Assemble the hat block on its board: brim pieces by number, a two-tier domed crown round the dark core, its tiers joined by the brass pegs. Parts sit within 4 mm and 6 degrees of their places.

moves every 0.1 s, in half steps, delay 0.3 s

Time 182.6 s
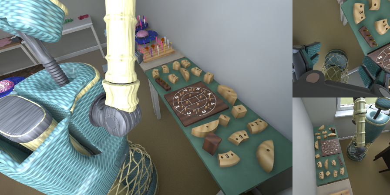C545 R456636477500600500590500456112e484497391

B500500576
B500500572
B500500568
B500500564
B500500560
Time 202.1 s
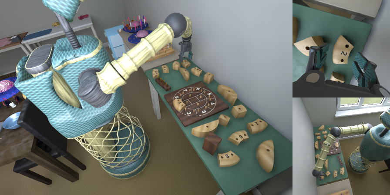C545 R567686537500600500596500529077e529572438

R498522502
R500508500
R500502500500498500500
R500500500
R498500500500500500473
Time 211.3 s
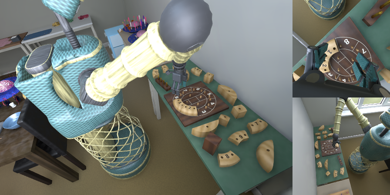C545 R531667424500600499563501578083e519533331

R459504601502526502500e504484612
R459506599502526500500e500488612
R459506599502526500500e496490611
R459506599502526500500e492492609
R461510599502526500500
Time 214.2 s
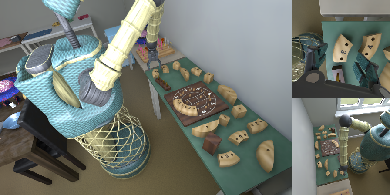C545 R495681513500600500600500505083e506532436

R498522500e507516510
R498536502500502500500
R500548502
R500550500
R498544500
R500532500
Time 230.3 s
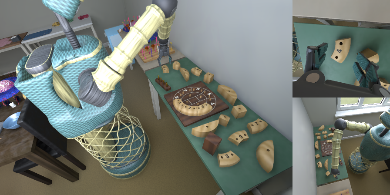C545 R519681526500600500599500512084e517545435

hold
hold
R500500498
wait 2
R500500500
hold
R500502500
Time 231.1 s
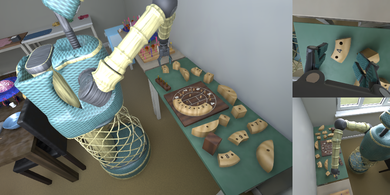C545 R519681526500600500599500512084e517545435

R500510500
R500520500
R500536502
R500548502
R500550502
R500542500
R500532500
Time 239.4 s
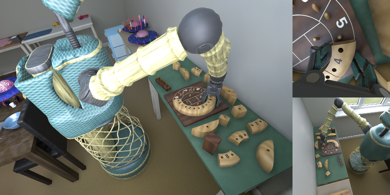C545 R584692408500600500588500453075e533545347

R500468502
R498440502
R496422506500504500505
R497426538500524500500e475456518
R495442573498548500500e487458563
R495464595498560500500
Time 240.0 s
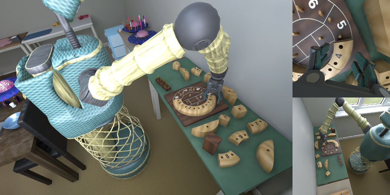C545 R584682408500600500588500453075e530541345

R494478605500566500500
R494488605500568500500
R496492605500568500500
R496496605502568500500e492494609
R498498604502568500500
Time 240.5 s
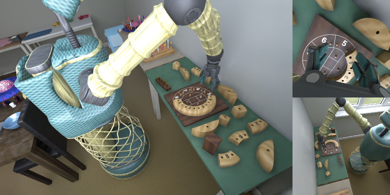C545 R582670430500600500554500416080e525529363

R500502604502568500500
R500506604500566500500
R500508604500566500500
R502510602502566500500e482524604
R502514602502566500500e481532598
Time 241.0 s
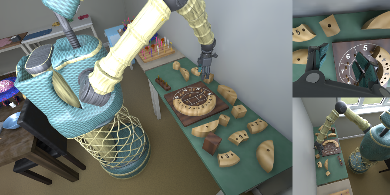C545 R582670459500600500491500400080e522528396

R504518602500564500500e479538600
R505522600500562500500e479542598
R505526590500558498500e482546588
R503530568502544498500e487542565
R503528542502528498500e493532541
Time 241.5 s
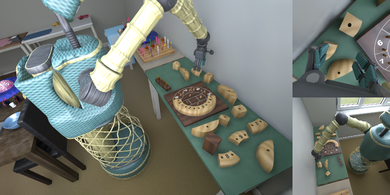C545 R583673485499600500438499421080e516536426

R501520520502514500500e499520520
R500510506e501510508
R500506500500500500500e502504502
Re502502500
hold
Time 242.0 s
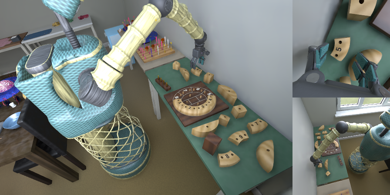C545 R584680501499600500414500449080e513546442

hold
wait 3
R500502498
hold
hold
hold
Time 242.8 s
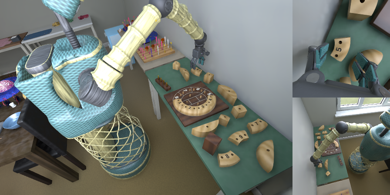C545 R584681501500600500414500448080e513546442

R500508498
R502522498
R504538498
R506546498
R504548498
R500546498
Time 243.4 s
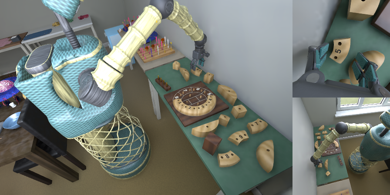C545 R584684501499600500414499448080e514548443

R498534500
R498522500
R500508500
hold
R500500500500500500471
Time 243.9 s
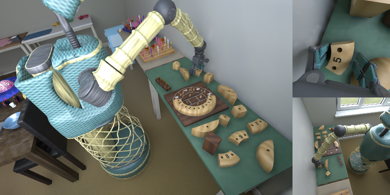C545 R585696500499600500414500448080e517556445

hold
hold
hold
hold
hold
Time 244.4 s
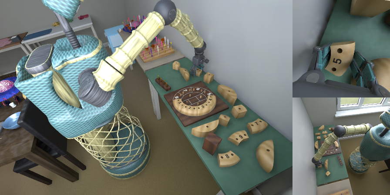C545 R585697500500600500414500448060e517557445

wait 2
R500486498
R500468496500496498500e497476486
R499440486500484498500
R500422472500468500500
R501420454500446502500
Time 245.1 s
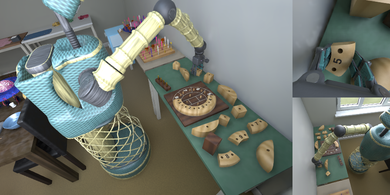C545 R585695500500600500415500448060e517556445

R502430442500430502500
R503446436500426500500
R501458436500424500500
R499468436498424500500e525476406
R501474436498424500500e527484406
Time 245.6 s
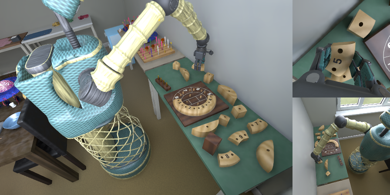C545 R585676489500600500447501415060e518541430

R503480434500424502500
R501484436500424502500
R499490436500424500500
R501494436498422498500
R501496436498424500500e521510410
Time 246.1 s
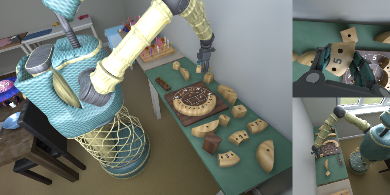C545 R585669471500600500518500402060e524534404

R501500436500424500500e521516406
R499506436500424500500e517520408
R499508436498424500500
R501510436498424500500
R501516436500424500500
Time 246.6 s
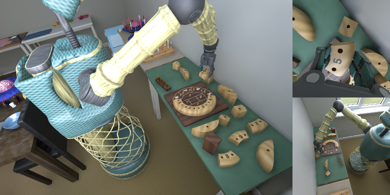C545 R585668453500600500580500440060e530535379

R499524436500424500500e514536417
R500532440500428500500e512540425
R500538452500444500500e512538447
R500538470498462500500e512532469
R499528486498478500500e509520489
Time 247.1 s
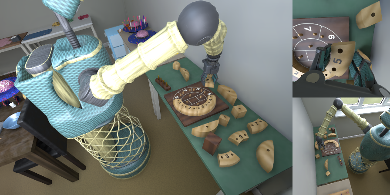C545 R585673435500600500600500509060e533543356

R500518494
R500506500
R498502502
hold
R500500500
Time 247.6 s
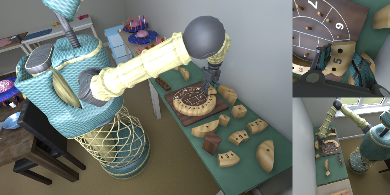C545 R586681429500600500594500534060e536550348

hold
hold
R498508500500496500500
R496516500500494500500
R498522498500496500500
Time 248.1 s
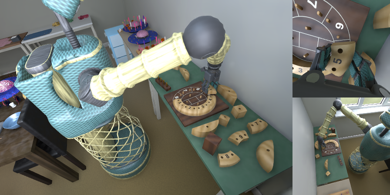C545 R586682429500600500594500533060e536550348

R498524496
R498524498
R500522500
R500522500
R498524500
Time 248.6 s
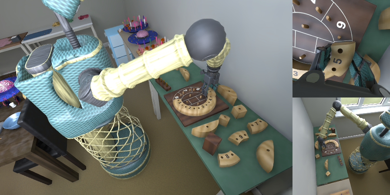C545 R585687428500600500593500536060e538553349

R498526500500500500500
R498524500
R498516500
Re504512498
hold
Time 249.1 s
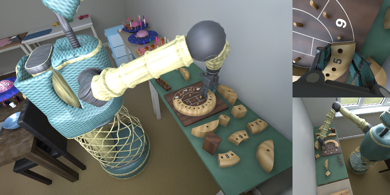C545 R585692428500600499593500536060e539555351

hold
R498508502500500500517
R498502502
hold
R500496500
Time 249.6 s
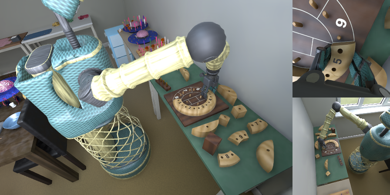C545 R585692428500600499593500536060e539556351

hold
hold
hold
hold
R500486500
R500470500
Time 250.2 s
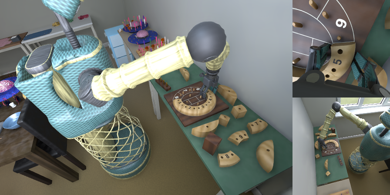C545 R585692428500600499593500536077e539555351

R498444500
R500426496500502500506e478466472
R514422475502522500500e473466460
R528434448502544500500e471468456
R539456427500560500500e473476458
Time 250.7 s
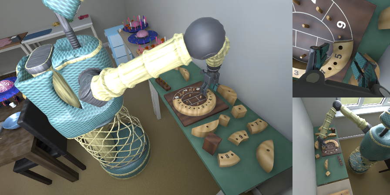C545 R585683428500600499593500536077e537552349

R544476417500568502500
R548490414500572502500
R548498412500574500500
R546504412498574498500e491494483
R546510414498572500500
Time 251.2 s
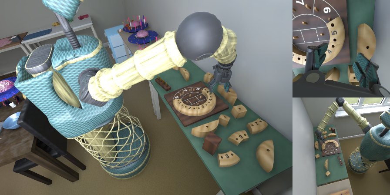C545 R595670411500600501599500487083e530544338

R544516419500568500500
R539520425498562500500
R528520446498546500500
R518518469500526498500
R509516485500514498500
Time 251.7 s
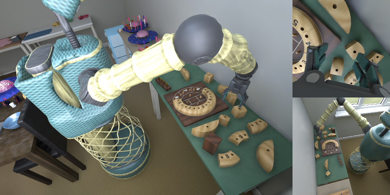C545 R607673387500600501568501427083e528544333

R502510494
R500504500
hold
hold
hold
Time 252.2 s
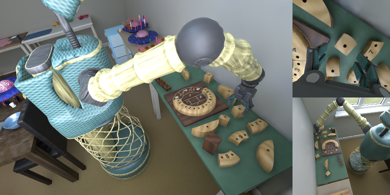C545 R611677380500600500553500415083e529546333

R498500500
hold
R498500502
hold
hold
hold
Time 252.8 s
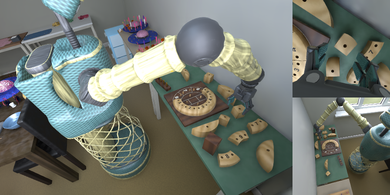C545 R611678380500600500553500415083e529546333

B500500495
B500500481
R498498498 B500500463
R498498494500502500500 B500500452
B500500451
B500500460
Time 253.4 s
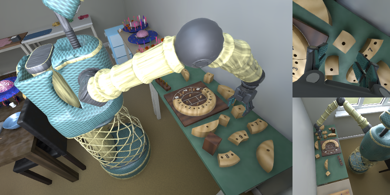C545 R610678375500600500551500414083e527546330

B500500478
Re500504496
R502500506
hold
hold
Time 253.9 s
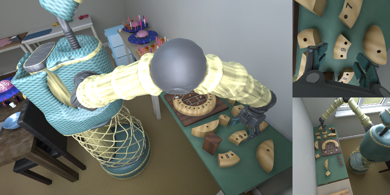C545 R600678342500600500537500407083e512546310

R500500500
R500512504
R500526506
R502544506500498500500
R502558506
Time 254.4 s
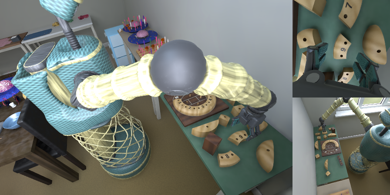C545 R601678342500600500537500407083e512546309

R502562504
R500556502e520534503
R500540502
R500526502
R498512502
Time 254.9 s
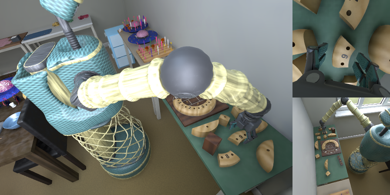C545 R601689344500600500538500407083e518553312

hold
hold
R500498500500500500467
hold
hold
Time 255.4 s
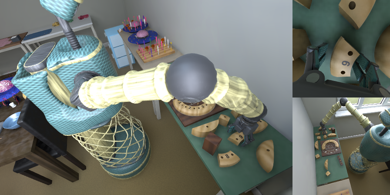C545 R601697344500600500537500407083e520557313

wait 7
R500498500
hold
R500496500
hold
hold
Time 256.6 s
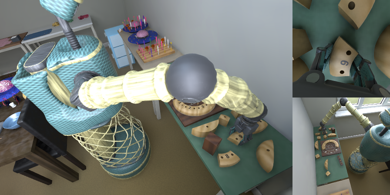C545 R602697344500600500537500407059e520557313

R498486500
R498468502
R498440506
R495420512500502500500
R489416537500508500500e475446512
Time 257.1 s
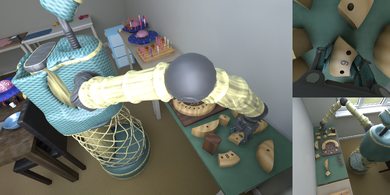C545 R602695343500600500537500407059e520556312

R479426564500514500500e482446529
R474442584498518500500e490446549
R471456594500520502500
R471468596500520502500
R471476596500520500500
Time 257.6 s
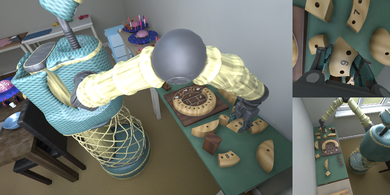C545 R598675354501600500530500405059e513543315

R467484601500522500500
R468486603502522500500e501472570
R467490601502522502500e501478568
R467494599502522502500e501480574
R469498601500520500500e502482580
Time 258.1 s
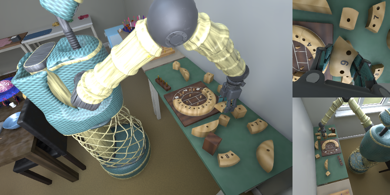C545 R590668381500600499510499400059e513531335

R468502603500520500500
R467506601500522500500
R469508601502522500500
R469514599502522500500e500500582
R467520597500520500500e500506582
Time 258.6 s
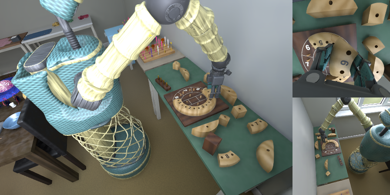C545 R581668408500600499489499401059e513525357

R469526595500520500500
R472532588502518500500
R479536566502514500500
R485536541502510500500
R493528519
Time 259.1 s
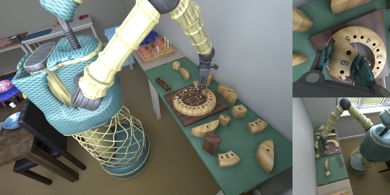C545 R573673435500600499469499405059e512525382

R498516506
R500506502500500500500
R500502500
hold
R500500500
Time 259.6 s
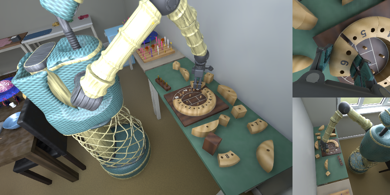C545 R570681443500600500463500407059e513529394

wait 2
R506504496500504500500
R512510493500506502500
R510520493500506502500
R506526496
R502526498
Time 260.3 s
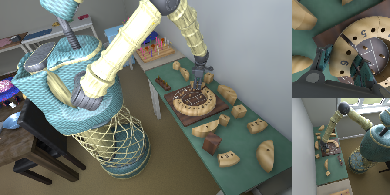C545 R571682443500600500462500407059e514530394

R500524500
R500524500
R500524500
R500526500
R500526500
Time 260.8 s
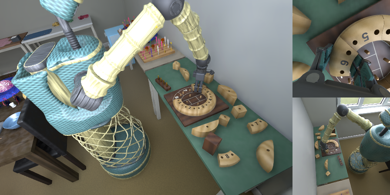C545 R572688442499600500460500408059e517535395

R500518500
hold
hold
R500506500
R500500500500500500516e503500490
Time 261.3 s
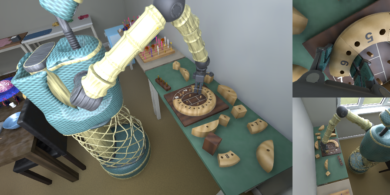C545 R572691442500600500460500408059e518537397

R500498500e503500490
Re502500496
hold
hold
hold
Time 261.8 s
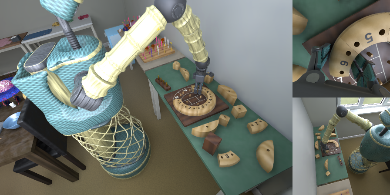C545 R572691441500600500460499408073e519537396

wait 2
R500484500
R500464500
R500436496
R507416487500496500508
R527426460500488500500
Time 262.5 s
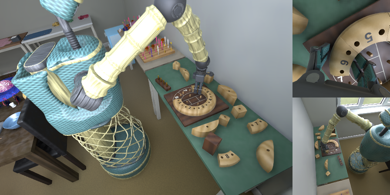C545 R572690442500600500460500408075e518536395

R549450430500482500500
R564472413500478500500
R566482411500478500500e521516410
R564488411500478500500e521524410
R564492411500476500500e520526418
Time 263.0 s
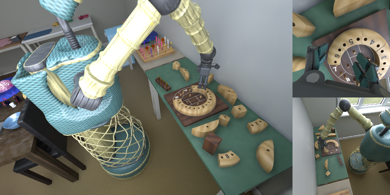C545 R576673436500600500465500406083e514527383

R563498409500476500500e518530424
R563500409498476498500e519534428
R564502411498476498500
R564502411500478500500
R564506411500478500500
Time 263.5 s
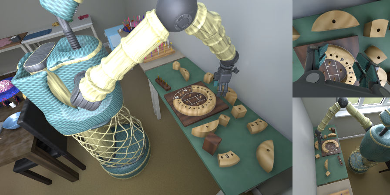C545 R596670408499600501490501401083e520534359

R563510409500476498500
R563512409498476498500e516552445
R564516411498478498500
R562520413500478498500
R558524419500478498500
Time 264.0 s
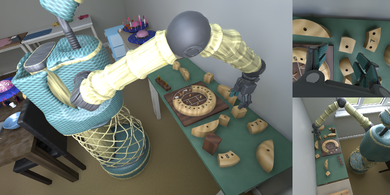C545 R612671386499600501510501401083e524545341

R547528434500482498500
R533528455498488500500
R516522479498494498500
R506514494
R500506500
